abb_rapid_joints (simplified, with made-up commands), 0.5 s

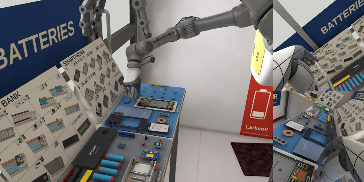R joints 61 40 -69 93 98 -52 -28, 602 -32 898, -17 5 -98, 11 99 3, 7, tips 17 34 122, 18 68 124, 7 46 80, -11 43 71. L joints 16 94 27 117 94 -94 33, 483 506 1346, 0 0 -100, -100 0 0, 104, tips 9 10 133, 25 -112 135, 6 -113 135, -11 -113 131. Torso joints 792. Base. Camera 299 1016 1464, 25 -87 -43, -96 -27 -1
T_ROB_R: MoveAbsJ [60.9,40.4,-68.9,93.3,97.9,-51.8,-27.7], v10, fine, tool0;
T_ROB_R: g_MoveTo 6.9;
T_ROB_R: Set_thumb [16.9,34.0,122.3];
T_ROB_R: Set_index [18.1,67.9,123.9];
T_ROB_R: Set_middle [6.9,46.4,79.5];
T_ROB_R: Set_ring [-10.6,43.5,70.9];
T_ROB_L: MoveAbsJ [16.2,94.1,27.0,116.9,93.8,-94.2,32.8], v10, fine, tool0;
T_ROB_L: g_MoveTo 103.7;
T_ROB_L: Set_thumb [8.8,9.9,133.1];
T_ROB_L: Set_index [24.9,-112.5,134.8];
T_ROB_L: Set_middle [6.5,-112.6,135.3];
T_ROB_L: Set_ring [-11.4,-113.3,131.3];
Set_torso [791.9];
Set_base [0.0,0.0,0.0];

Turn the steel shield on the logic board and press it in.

T_ROB_R: MoveAbsJ [59.3,43.7,-69.7,97.0,97.2,-50.1,-27.2], v60, fine, tool0;
T_ROB_R: g_MoveTo 0.6;
T_ROB_R: Set_thumb [17.2,39.6,121.2];
T_ROB_R: Set_index [18.3,61.9,122.7];
T_ROB_R: Set_middle [6.9,47.6,79.3];
T_ROB_R: Set_ring [-11.6,43.4,70.8];
T_ROB_L: MoveAbsJ [16.0,93.8,27.1,117.1,93.6,-94.3,32.8], v10, fine, tool0;
Set_torso [793.4];
Set_base [0.0,0.1,0.0];
